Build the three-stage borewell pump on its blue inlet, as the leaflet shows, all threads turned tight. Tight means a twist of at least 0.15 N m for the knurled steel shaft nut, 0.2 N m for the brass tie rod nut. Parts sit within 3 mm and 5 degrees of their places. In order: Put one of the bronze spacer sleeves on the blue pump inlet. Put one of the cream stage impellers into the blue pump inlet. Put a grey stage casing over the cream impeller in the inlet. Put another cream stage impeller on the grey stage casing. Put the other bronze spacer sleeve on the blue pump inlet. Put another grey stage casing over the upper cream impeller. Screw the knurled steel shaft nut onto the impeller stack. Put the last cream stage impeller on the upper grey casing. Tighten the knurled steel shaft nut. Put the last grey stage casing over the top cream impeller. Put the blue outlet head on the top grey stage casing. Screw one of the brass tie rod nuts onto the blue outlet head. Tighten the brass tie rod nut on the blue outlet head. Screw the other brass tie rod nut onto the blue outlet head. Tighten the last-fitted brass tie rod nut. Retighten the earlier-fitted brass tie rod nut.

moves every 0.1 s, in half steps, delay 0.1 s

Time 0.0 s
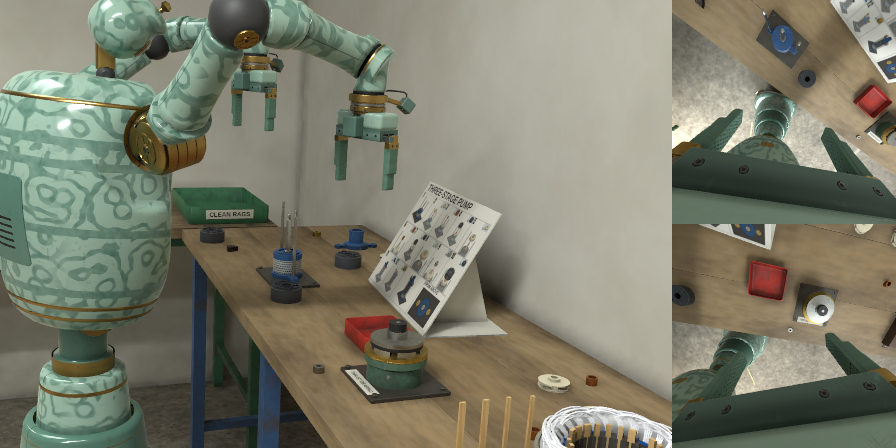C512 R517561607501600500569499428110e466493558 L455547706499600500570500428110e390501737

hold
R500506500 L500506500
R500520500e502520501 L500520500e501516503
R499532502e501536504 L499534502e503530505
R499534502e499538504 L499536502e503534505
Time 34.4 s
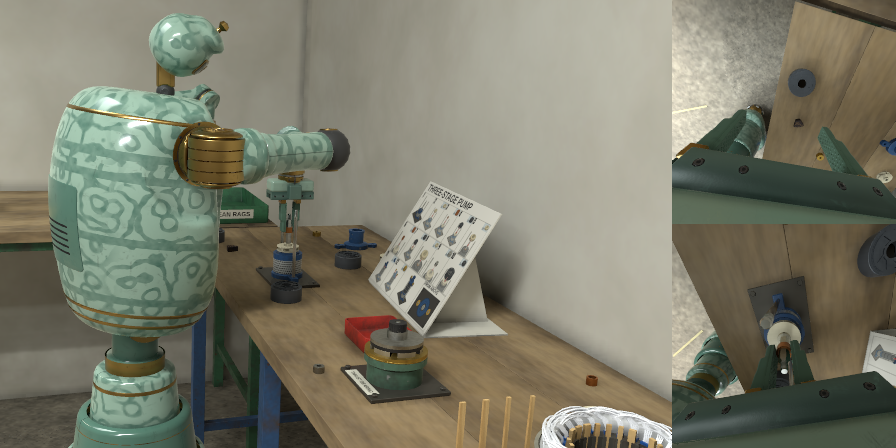C512 R477619741499600500593501536019e500556673 L408595821500600500593500536100e347547782

R499530497
R498514499
hold
hold
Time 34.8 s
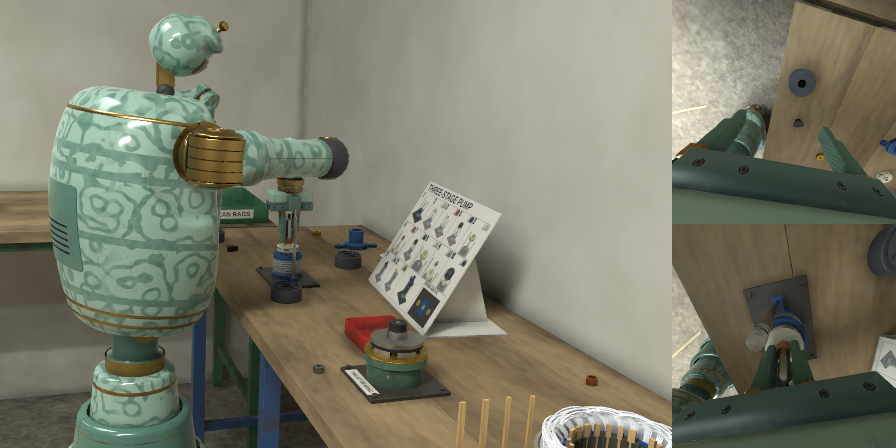C512 R477621741499600501593501536019e500558673 L408594821500600500593500536100e347547782

hold
R499502497500500500513
hold
R498500499
hold
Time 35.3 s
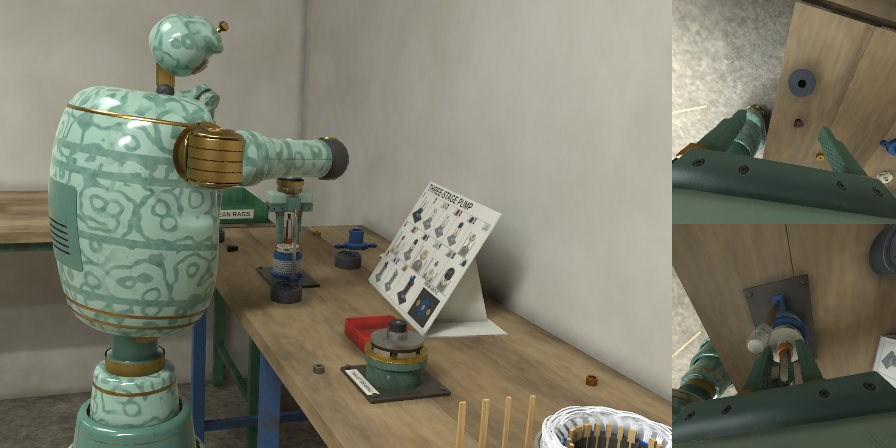C512 R477622740499600501593501536032e500559673 L408595821500600500593500536100e347547781

hold
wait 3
R501482498 L500514506
R501460498500498500500 L504534514
R500432500 L507558525
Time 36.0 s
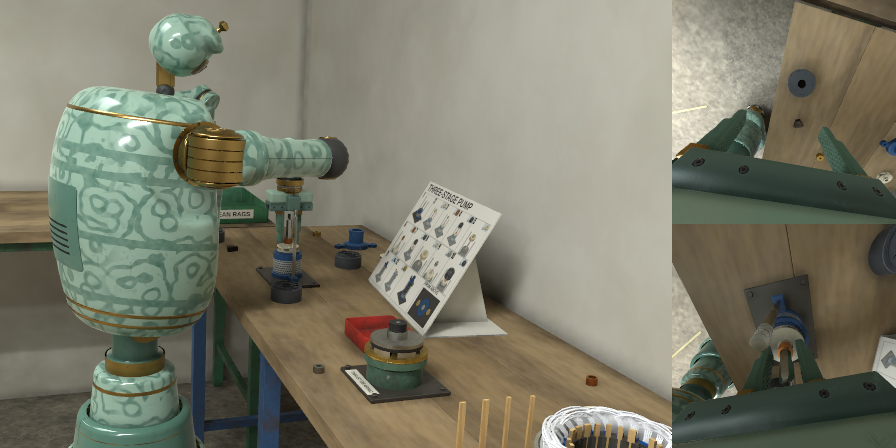C512 R477619740499600501593501536032e500556672 L408597822500600500593500536100e348547782

R503408499499498497500 L508578536
R510400488499498497500 L510590543
R521412473498498499513 L508592540
R540440447499496502500 L507584530
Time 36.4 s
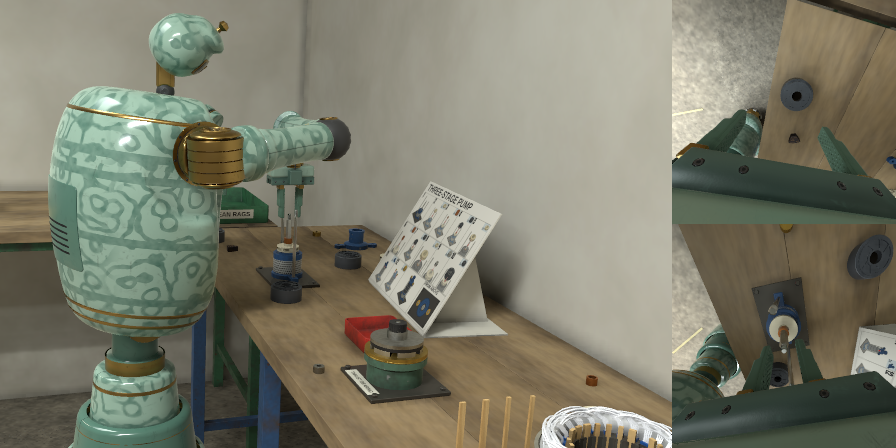C512 R478600739500600500593499538032e502543670 L410614830500600499593500536100e356549785

R557468426 L506572521
R566488416500498500500 L503550509
R569498413498498499500 L501528503
R568500410497496501500 L498512499
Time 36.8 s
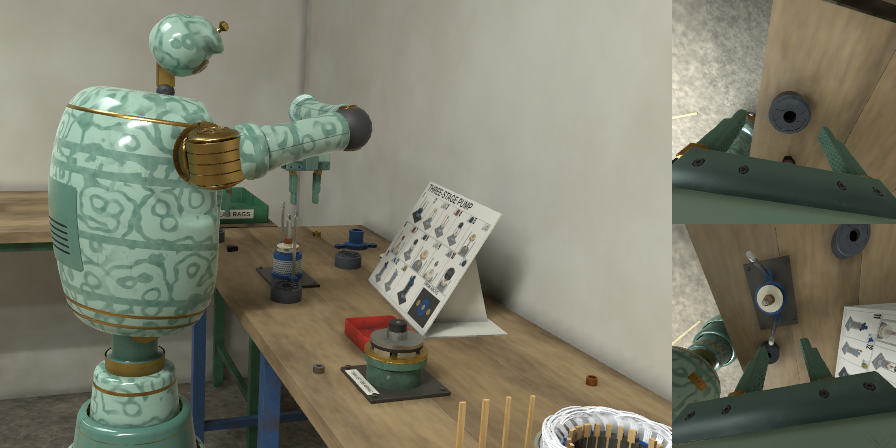C512 R490593723500600501592499540045e516540653 L411628834500600499593500536100e360552787

R568502410
R570504411498498499500 L498498499502500501500
R570502411498498499500 L500498500
R568502410497496501500
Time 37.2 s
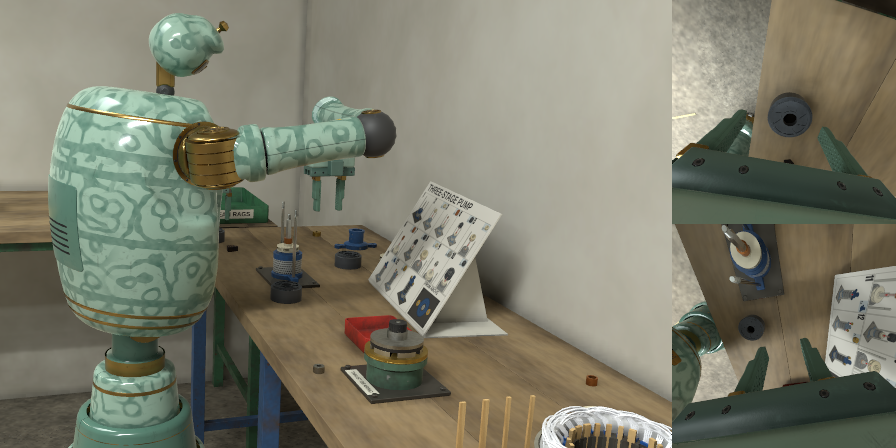C512 R505593704500600501591499542045e525542632 L411629834500600500593500536100e360552786

R568502410
R567504412498498499500
R569504413498498499500
R570502411498496499500
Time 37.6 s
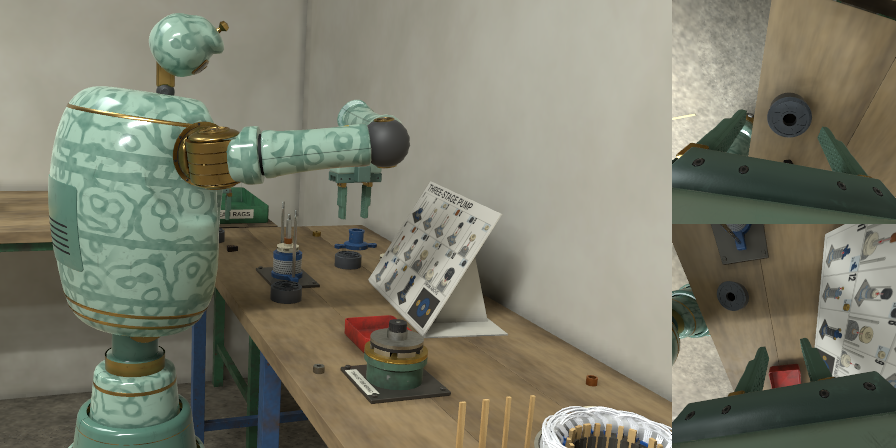C512 R520594685500600501590499544045e528544612 L411629834500600500593500536100e360552787

R568500410
R567502412499498502500
R567502414499498502500
R567502412498496499500
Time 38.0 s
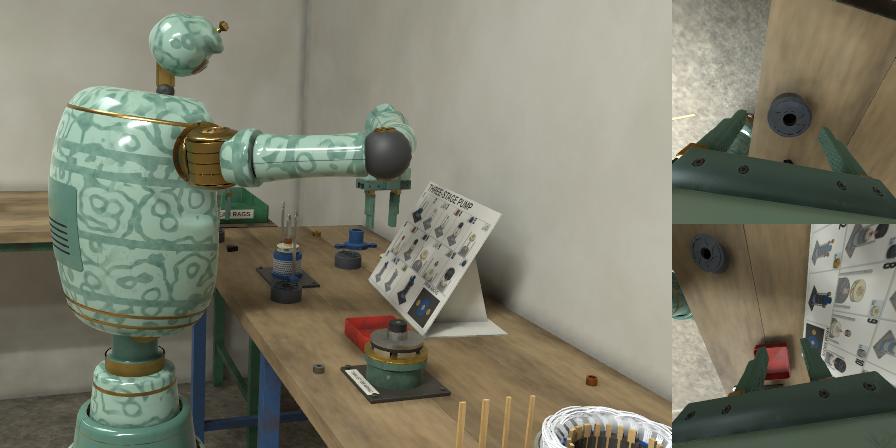C512 R534594666499600501589500546045e526547593 L411629834500600500593500536100e360552787

R567500412
R567500412498498499500
R567500414500498500500
R567502414500496500500
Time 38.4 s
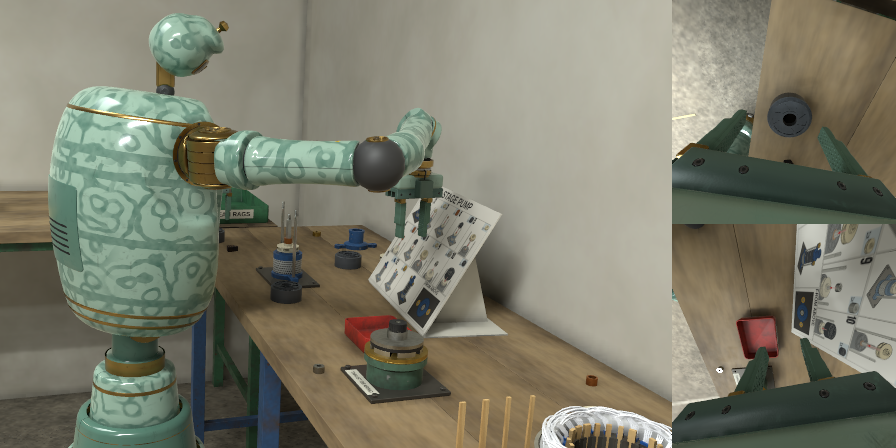C512 R549594647499600500588500548045e521550581 L411629834500600500593500536100e360552786

R567502414
R566500416499498497500
R561500421499498497500
R547500437
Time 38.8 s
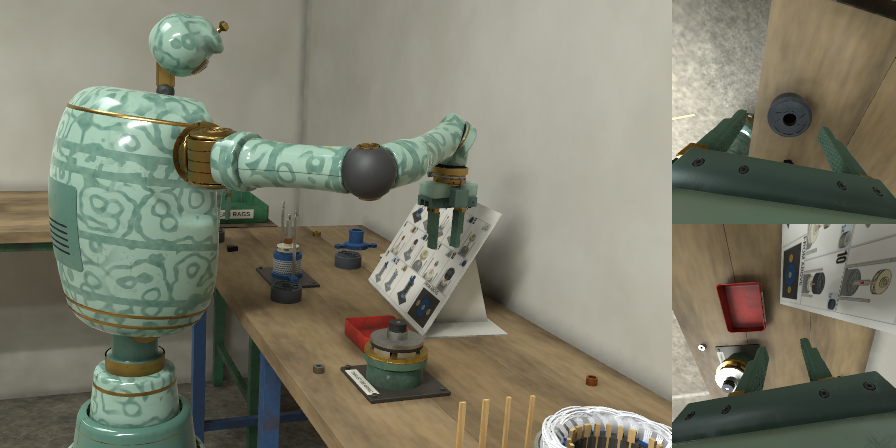C512 R564594629500600501587500550045e518551574 L411629834500600500593500536100e360552787

R532500460
R514498481
hold
hold
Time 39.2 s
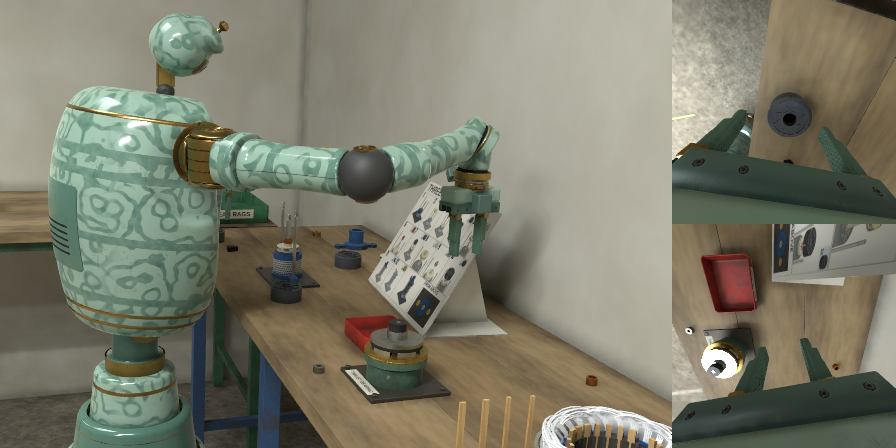C512 R569595621500600501587500550045e517552573 L411629834500600500593500536100e360552787

R499500502500498500500
hold
hold
hold
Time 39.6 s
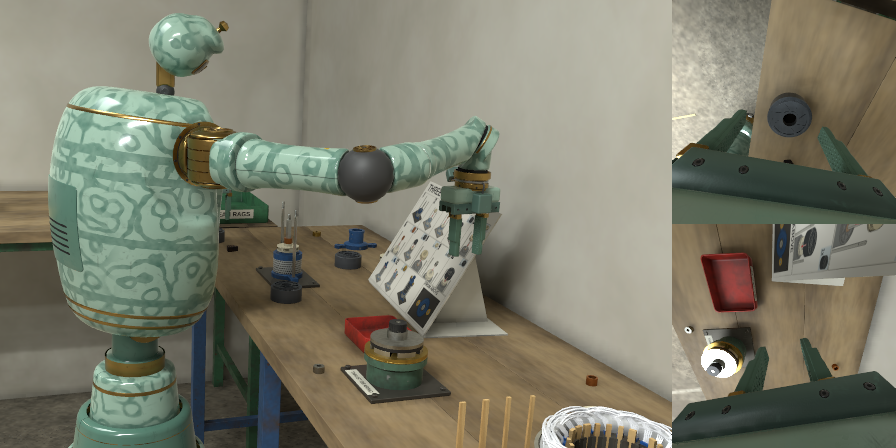C512 R569595621500600500586500551045e518552573 L411629834500600500593500536100e360552787

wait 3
L506510500
L513524500
L513536500
L511540499
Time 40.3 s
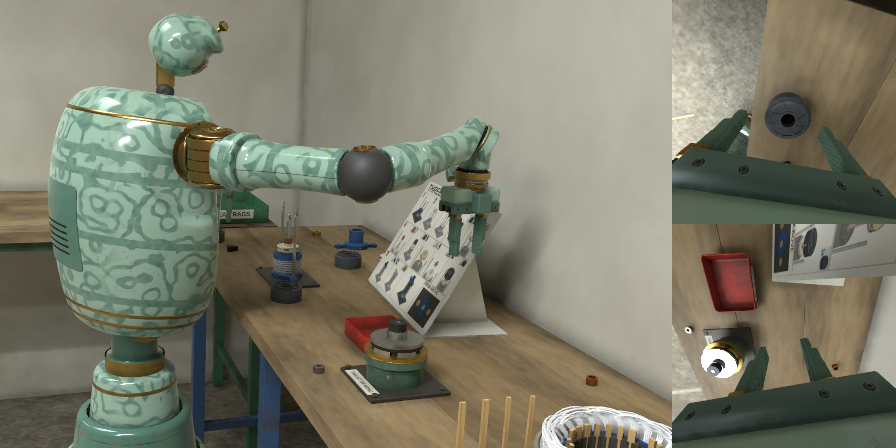C512 R569595621500600500586500551045e518552573 L413633834500600500593500536100e363554787

L504536499
L501528498
L500516500
hold
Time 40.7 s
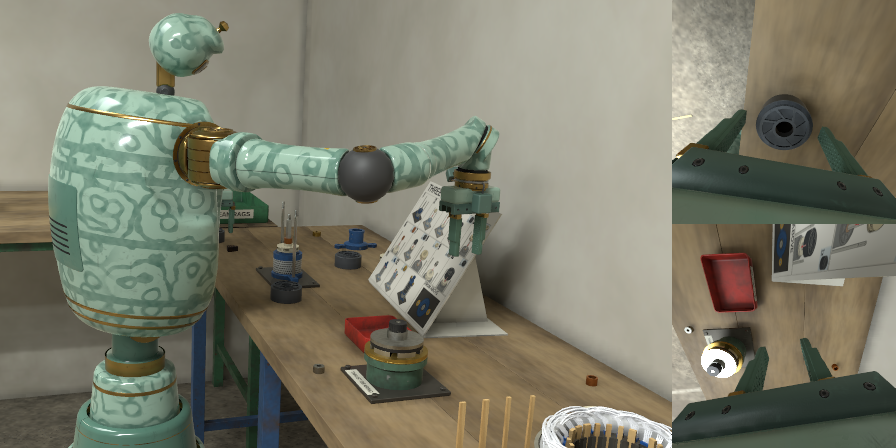C512 R569595621500600500586500551045e518552573 L414641834500600500593500536100e366556788

hold
L498498499500500500467
hold
hold
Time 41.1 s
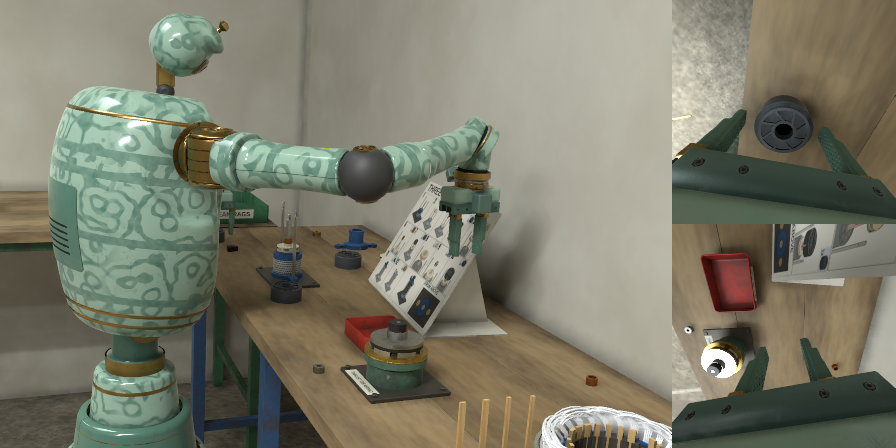C512 R569595621500600500586500551045e518552573 L414641834500600500593500536075e366556788

hold
hold
L500500500500500500494
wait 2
L501484498
L503466497
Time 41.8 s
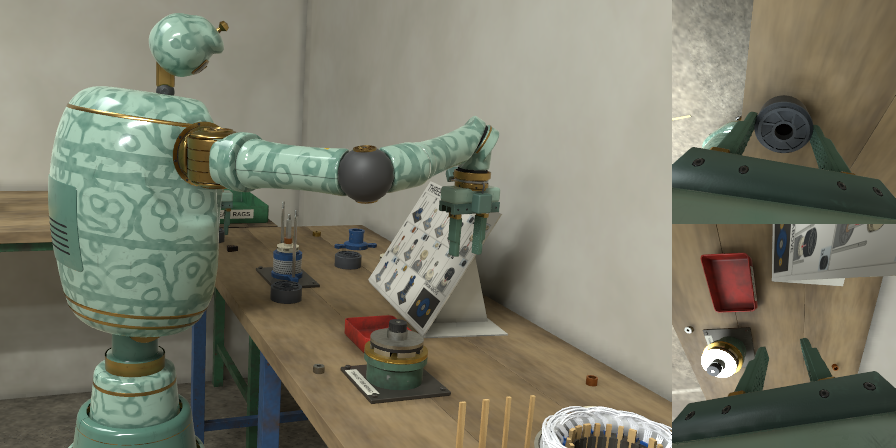C512 R569595621500600500586500551045e518552573 L414640834500600500593500536073e365556788

L508438494
L518418491
L531412482
L543412476e510464501
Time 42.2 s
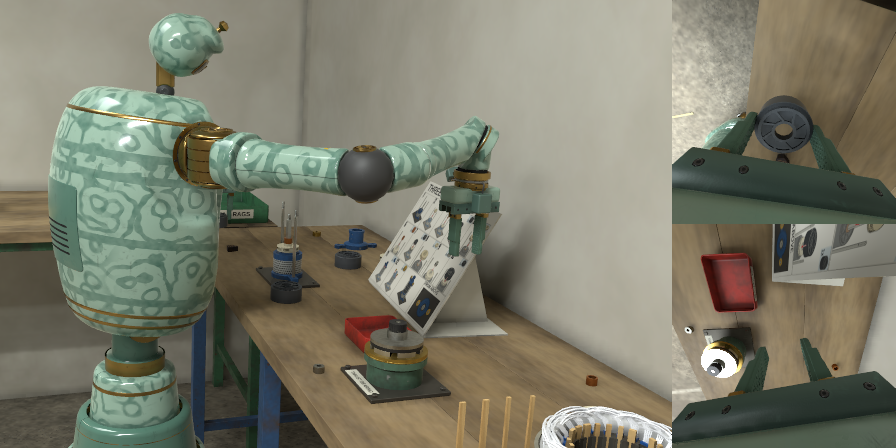C512 R569595621500600500586500551045e518552573 L419621831500600501593500536073e363550787

L550414474e518462502
L553416473
L551418472
L553416473
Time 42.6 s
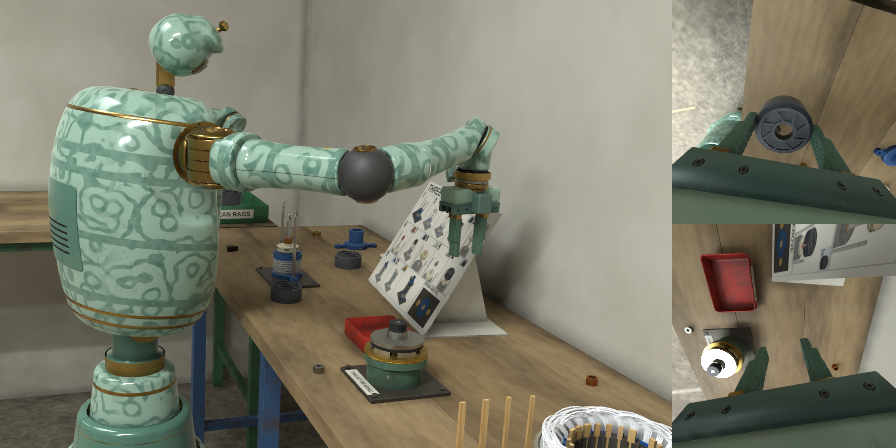C512 R569595621500600500586500551045e518552573 L429605826500600500593500536073e367543787

L551420472
L546426475
L535442482
L523462488
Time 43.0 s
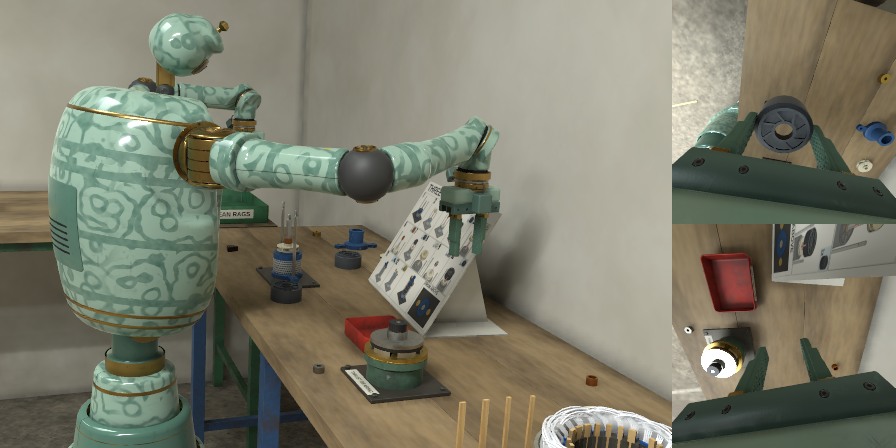C512 R569595621500600500586500551045e518552573 L439590820500600500593500536073e374536787

L511482493
hold
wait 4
L497500501
hold
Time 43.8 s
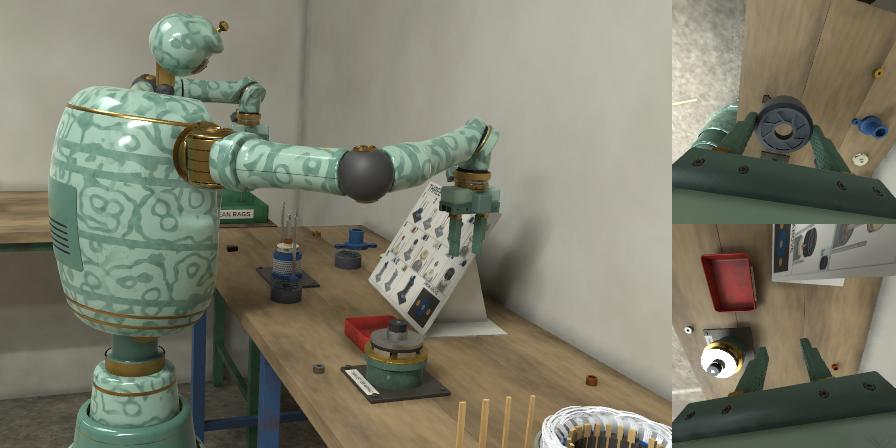C512 R569595621500600500586500551045e518552573 L440588820500600500593500536073e375535786

hold
hold
B499498500
B497491500
B494481500
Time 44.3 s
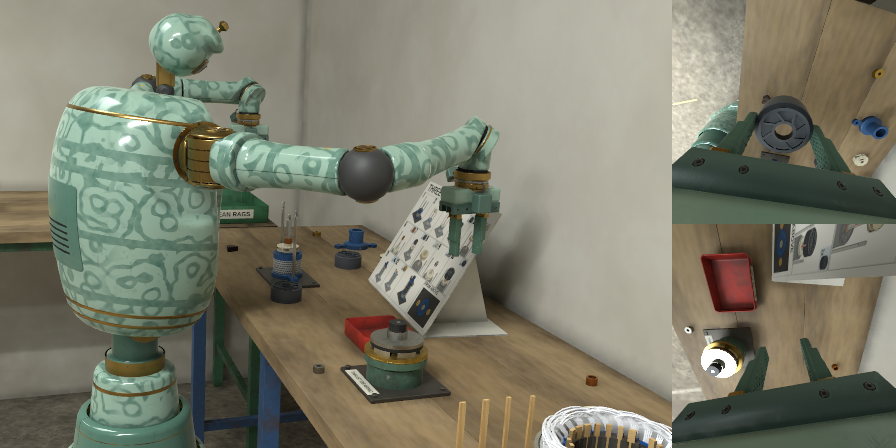C512 R569595621500600500586500551045e518552572 L440588819500600500593500536073e376535785

B491472500
B488465500
B486461500
R499498497 B485458500
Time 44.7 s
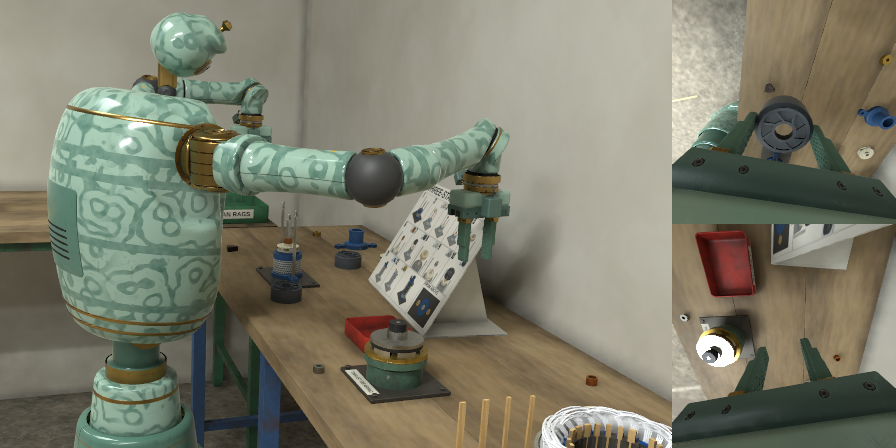C512 R574595608500600500586500551045e522552557 L444588806500600500593500536073e380535770

B486458500
B487460500
B488465500
B490472500
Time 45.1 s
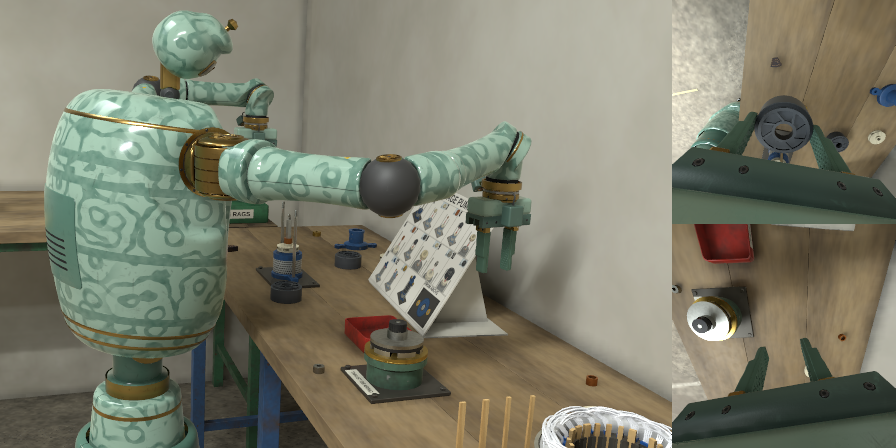C512 R580595587500600501586500551045e528552540 L451588786500600500593500536073e386535753

B494481500
B497491500
B499494500
B499487500
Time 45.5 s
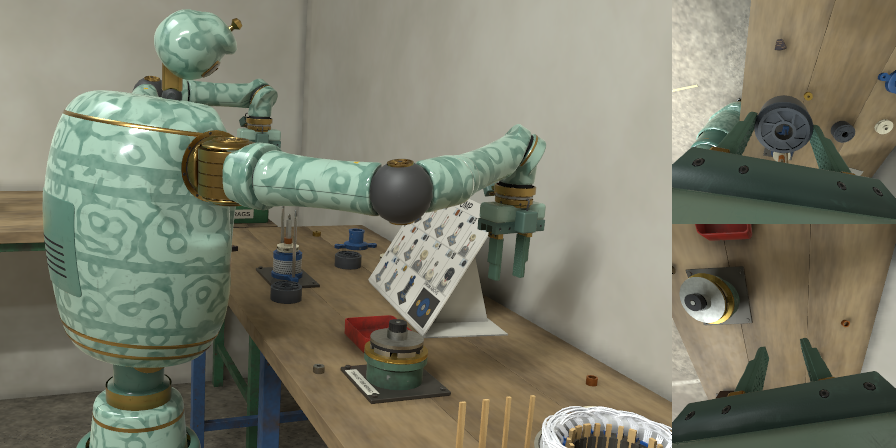C512 R581595582500600501586500551045e530552534 L452588780500600500593500536073e387535747

B499475500
B499465500
B499458500
B498453500
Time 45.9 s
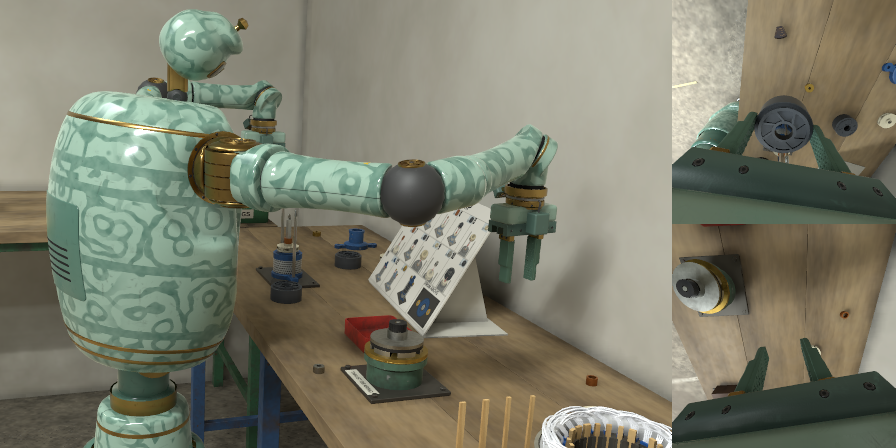C512 R588595572500600500586500551045e538552522 L459588771500600500593500536073e395535736

B498452500
B498456500
B499462500
B499470500
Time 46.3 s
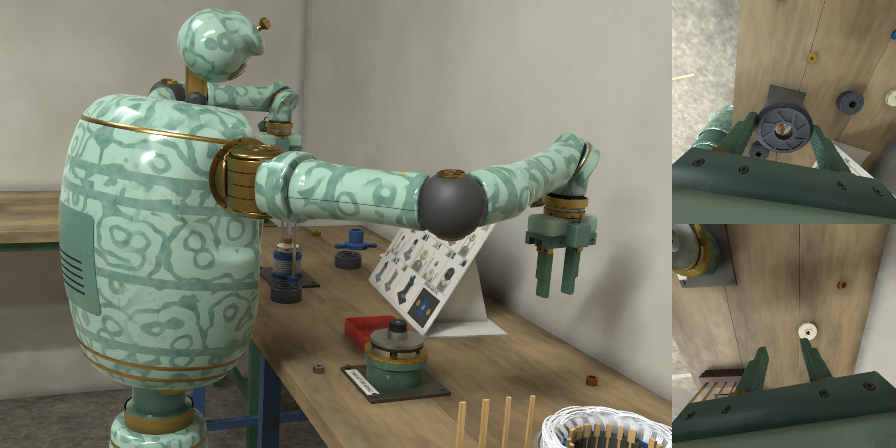C512 R599595555500600501586500551045e548552506 L470588754500600501593500536073e406535720

B499481500
hold
hold
hold
